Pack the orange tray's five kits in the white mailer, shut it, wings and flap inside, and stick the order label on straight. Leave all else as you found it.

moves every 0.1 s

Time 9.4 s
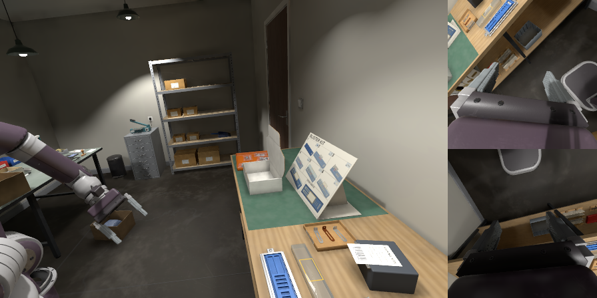C519 R429604290500600500503500600094e375514262 L418605383566573480434544439094e361512352

R500499499 L500499499
R499498499 L500498499
R499494499e500494500 L499494499e500494500
R499488499e500488500 L499488499e500488501
R500483500e501482500 L499482500e500482501
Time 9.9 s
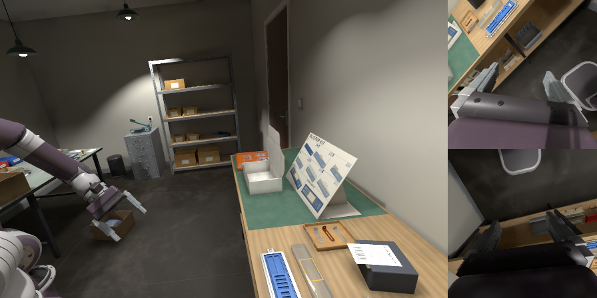C519 R429601290500600500503500600094e375511262 L418602383566573480434543439094e361509352

R500478500e500480500 L500477500e500480499
R499473499e498478499 L500473499e498478496
R499473499e498477499 L500473499e499477496
R499475499e500477500 L499475499e499477498
R500478499e501478500 L499477499e500477501
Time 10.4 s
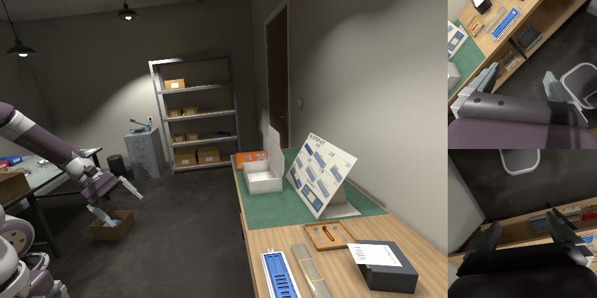C519 R428588290500600500503500600094e374500262 L418589383566573480434543439094e361498351

R500478499e500478500 L500478499e500477501
R500478499e500478500 L500478499e500478501
R500477500e500477500 L499477499e500478500
R500477499e500477500 L499476499e500477500
R499477499e500478500 L499477499e500477501
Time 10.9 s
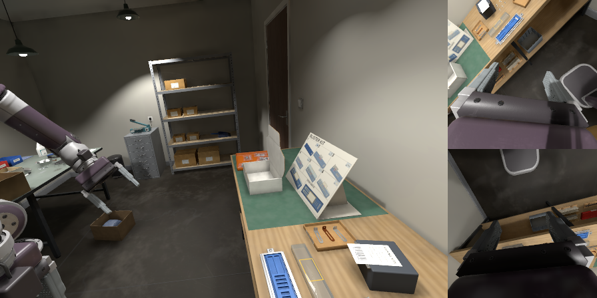C519 R429577290500600500503500600094e375488262 L418578383566573480434544439094e361486351

R499476499e499476500 L500476500e500477500
R499477500e500477500 L500477500e500477501
R500477499e500478500 L500477499e500477500
R500476499e500477500 L499476499e500477499
R500476499e500477500 L499476499e500477500
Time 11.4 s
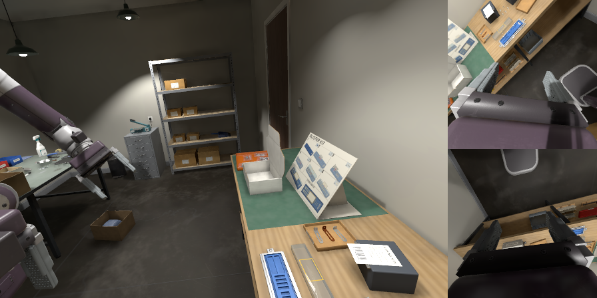C519 R429564290500600500503500600094e374476262 L418565383566573480434543439094e361474351

R499478499e500478500 L499477499e500477501
R499480499e500480500 L500480499e501478502
R499483500e501480501 L500483499e502480504
R500488500e502484501 L500488499e502484504
R500493499e501491501 L500493500e501491502
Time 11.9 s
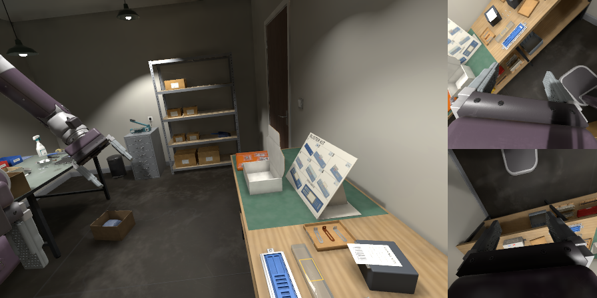C519 R429556291500600500503500600094e375465263 L418557383566573480434543439094e361463352

hold
hold
hold
hold
L499499499
B501503500
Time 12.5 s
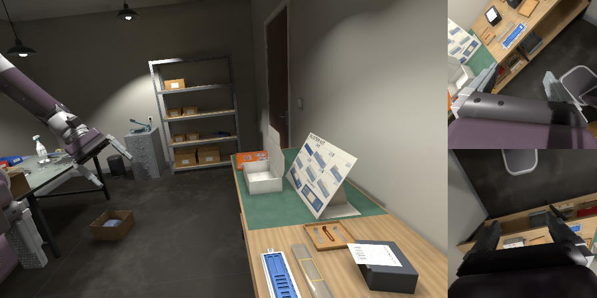C519 R429555290500600500503500600094e375465262 L418556383566573480434544439094e361463353

B502508500
L500499500 B504514501
B506519501
B507524501
B508528501
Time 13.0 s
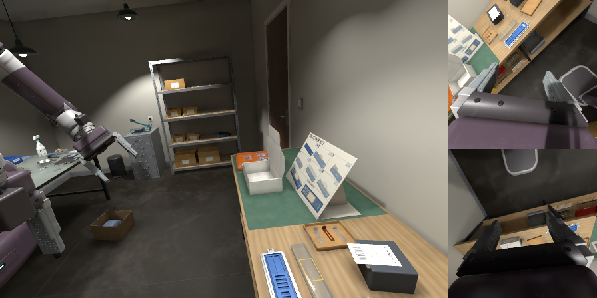C519 R431555298500600500503500600094e378465270 L421556391566573481434544439094e364463360

R500500501 B509533502
B511538502
B512542502
B514547502
B514550502
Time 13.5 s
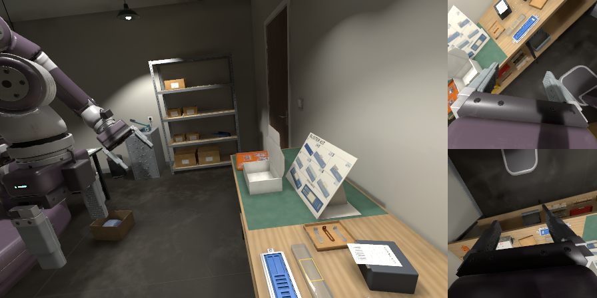C519 R437556316500600500502500600094e384465290 L426556408566573481434544439094e370463380

B515554502
B516557503
B518560503
B519563503
B519567503
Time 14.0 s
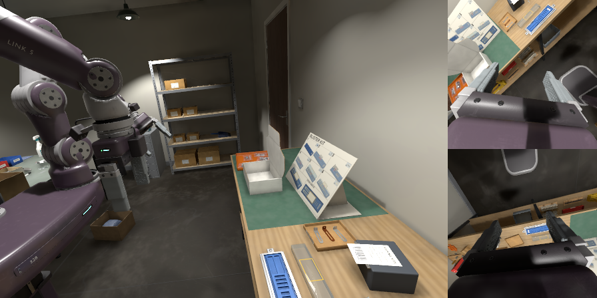C519 R446555346500600500501500600094e394465321 L434556438566573482435544438094e379463410

B519568503
B520569503
B520571503
B521572503
B521574503
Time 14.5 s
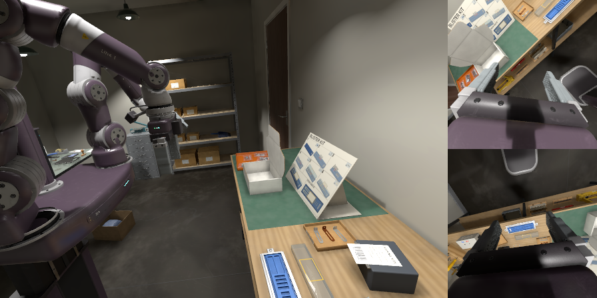C519 R458556387500600500500500600094e406465358 L445556479566573482435544437094e389463447

B521575504
B521575504
B522575503
B521573503
B521573503
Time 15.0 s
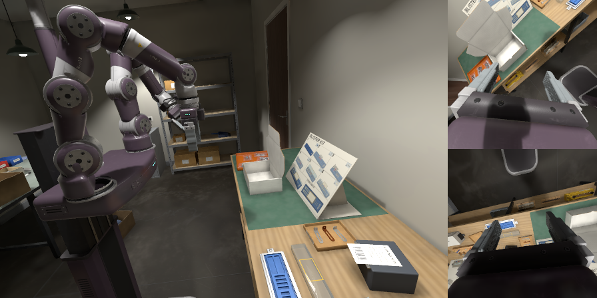C519 R470556427500600500499500600094e417465397 L455556520566573483436543436094e400463486

B520571503
B520571503
B520568503
B519566503
B518564503
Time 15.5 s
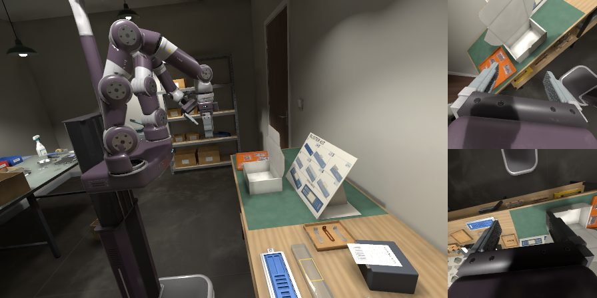C519 R480556465500600500498500600094e428465434 L465556557567573484437543436094e409463523

B517560503
B517558503
B515554503
B514550502
B514546502
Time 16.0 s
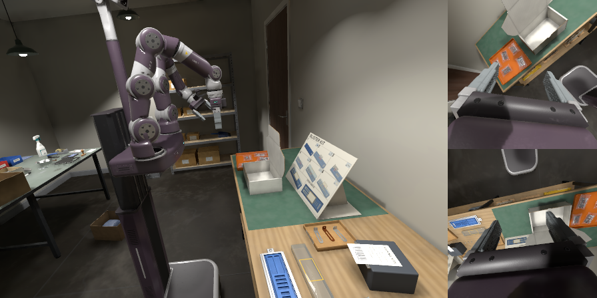C519 R488556495500600500497500600094e436465464 L472556587567573484438543435094e416463552

B513542502
B511538502
B509534501
B508529501
B507524501
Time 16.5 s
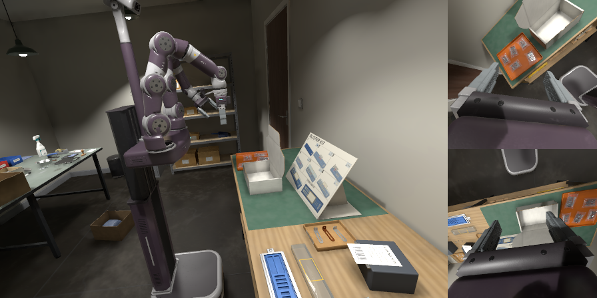C519 R493556515500600500496500600094e441465483 L476556607567573485438543435094e421463572

B506519501
B504514501
B502509501
hold
hold
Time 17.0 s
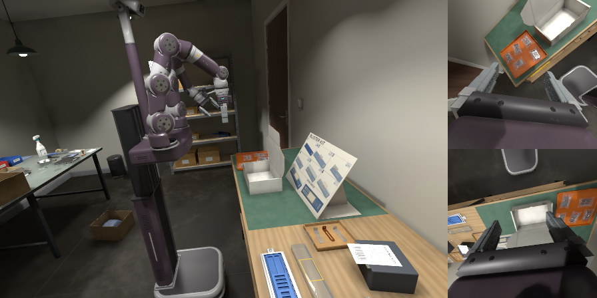C519 R495556522500600500496500600094e443465490 L478556614567573485438543435094e422463578

hold
hold
hold
hold
hold
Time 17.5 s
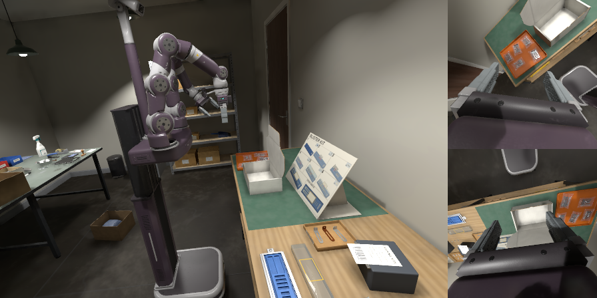C519 R494556522500600500496500600094e443465490 L477556613567573485438543435094e423463579

hold
hold
R505502492500501497460 L499499499493493501500
R513505485499501494460 L500499499486484503500
R524509474498502489460 L500499499478475505500
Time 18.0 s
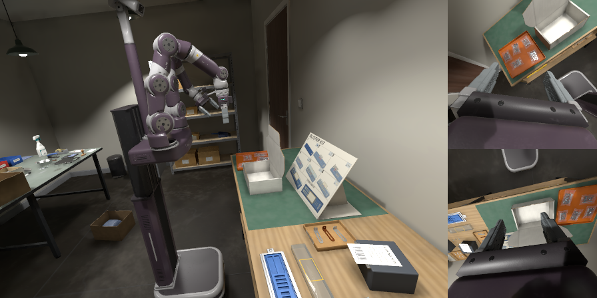C519 R497557519504600499497501600058e443465489 L477556613567573485445535424094e423463579

R533511464498503485485 L500499499472470506500
R536512458498503483500 L499500498470467507500
R536512455497502481500 L500499499470466507500
R535511452497501480500 L500499499469466507500
R533509451497499480500 L499499499470467506500
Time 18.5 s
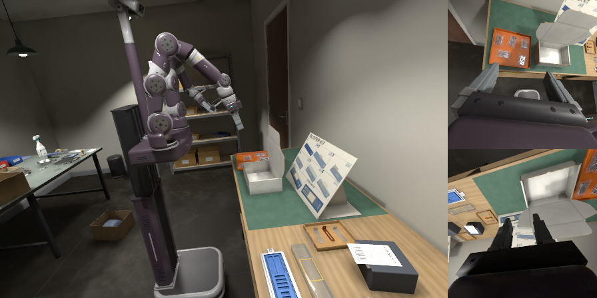C519 R515563498532595496501504600043e445465485 L477556613567573485497482402094e423462579

R530509449497497480500 L499500499475472505500
R526509448498496481500 L500500500482479504500
R520509449500494482500 L504504505490487504500
R514511448501491483500 L509509512496492505500
R504514448502489485500 L517517523500492507500
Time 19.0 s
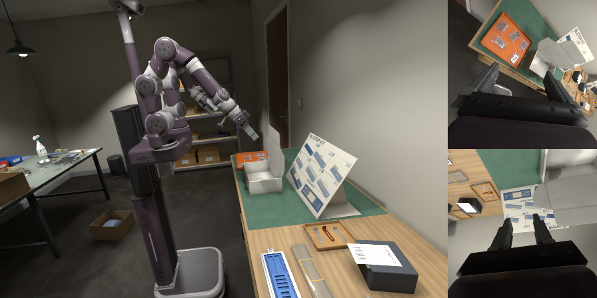C519 R528570473560580500493505600043e447472476 L479558616565574486532456416094e424463582

R495515449502489488500 L524525531501490509500
R487516451503490493500 L530531533502488510500
R481518452503491496500 L534534531503487510500
R476519454502493499500e511508459 L535534526504487509500
R472519454501495502500e507508460 L535535522505486509500e539521520
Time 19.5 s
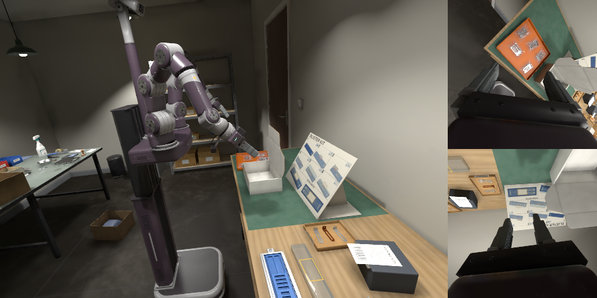C519 R521579448568572517475501597043e452478458 L495575631553585500556466424094e440469599

R469518454500496504500e502509462 L535537517506485508500
R467519454500497505500e496511465 L535538512506485507500
R467517455499499505500 L535538507507485507500
R468515458498500505500 L535540503509485506500
R475511468497500505500 L532540497510485505500
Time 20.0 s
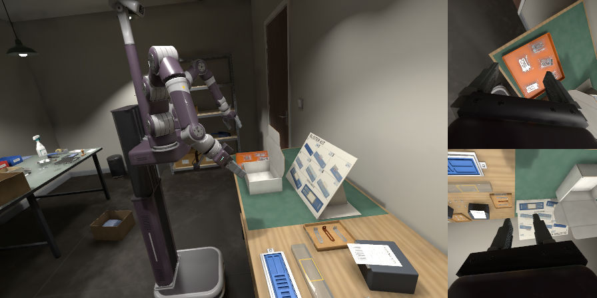C519 R505588425562576520471499596043e450483441 L514596636537590521578482440094e461485603

R482508479498500504500 L528540491511485504500
R490504489 L524540485512485503500
L520538481513486502500
L515536478514487500500
L510532477514488499500
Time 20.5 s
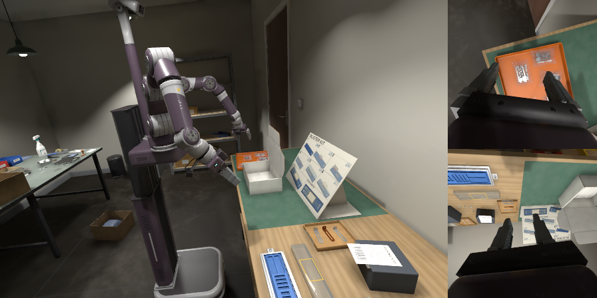C519 R501590419559579518471500596043e448484437 L525617628523585547592497461094e474511590

L505523481511492498500
L502514486508495499500
L499507493
hold
hold
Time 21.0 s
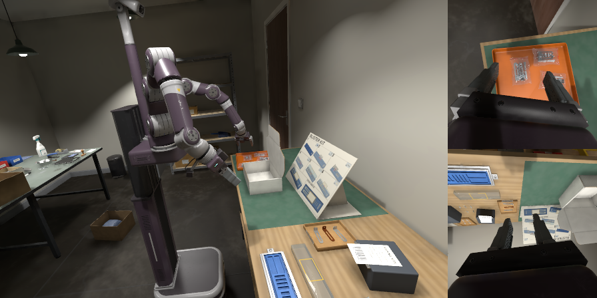C519 R501590419559579518471500596043e448484437 L526624622519579559595500469094e478521583

hold
hold
hold
R498498501
hold
hold
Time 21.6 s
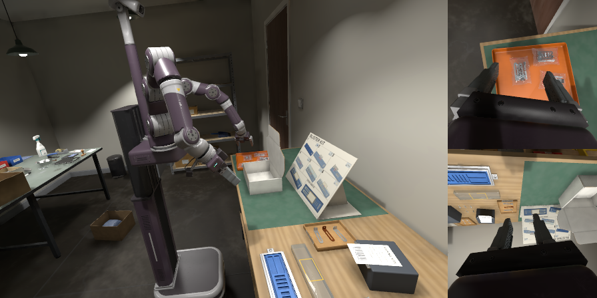C519 R501590420559579518471500596043e448484437 L526624622519579559595500469094e478521583

hold
L500508503
L501518506500501499500
L504533511500503499500
L506543513500503499500
L505545513500503499500
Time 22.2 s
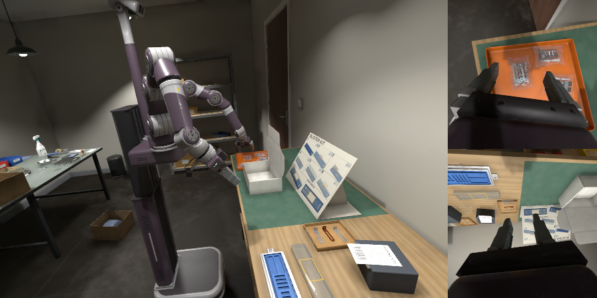C519 R501590419559579518471500596043e448484437 L528637626521579558594500466094e481533585

L504539511500503499500
L502529509
L501520506
L500510503
hold
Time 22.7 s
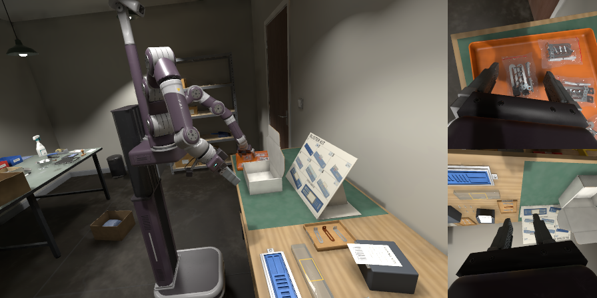C519 R501590420559579518471500596043e448484437 L530651630522579558593500464094e482546588

L500499501
hold
L500500501500500500460
L500500501500500500460
L499499501500500500460
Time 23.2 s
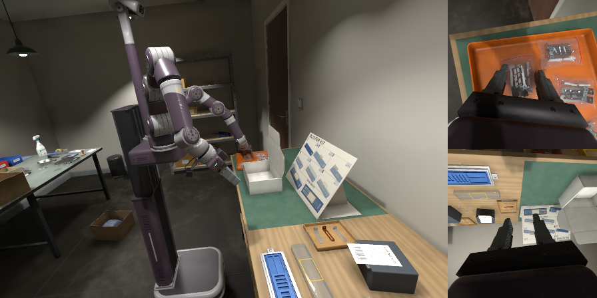C519 R501590420559579518471500596043e448484437 L530651630522579558593500464054e482547588

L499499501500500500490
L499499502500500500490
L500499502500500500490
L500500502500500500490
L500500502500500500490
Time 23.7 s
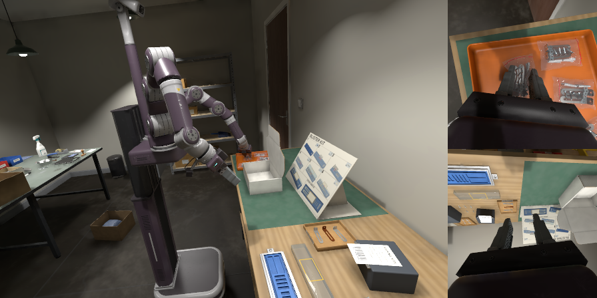C519 R501590420559579518471500596043e448484437 L531651631522579558593500464030e483547589

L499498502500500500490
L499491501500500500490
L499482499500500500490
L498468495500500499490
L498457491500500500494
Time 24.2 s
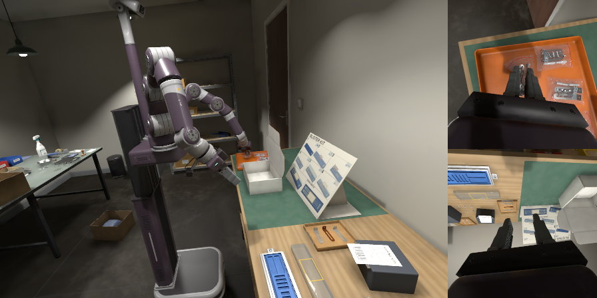C519 R501590420559579518471500596043e448484437 L530642629523578558593499464017e482540588

L498456480500500500492
L499463470500500500491
L499475471500499500490
L500485480500499501495
L499493490500500501495
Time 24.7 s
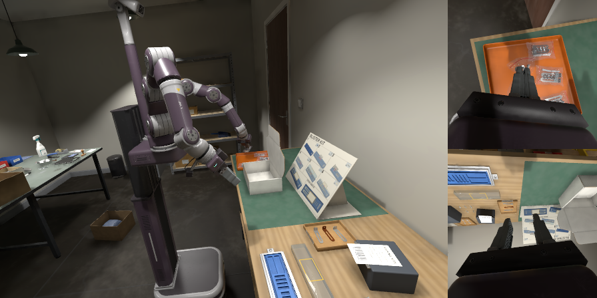C519 R501590419559579518471500596043e448484437 L530628618523578558593499464003e480525581

hold
hold
hold
hold
hold
